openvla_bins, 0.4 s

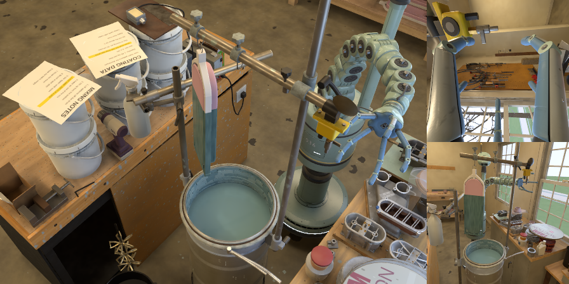R 406 36 1167, -54 59 -60, 70 71 8, 166, tips 0 -88 191, 84 -27 191, 53 72 192, -53 72 192, -84 -27 191. Camera 1525, -2 -65 -76

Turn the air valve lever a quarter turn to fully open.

115 144 116 129 127 127 232 128 128 128 128 128 128 128 128 128 128 128 128 128 128 128
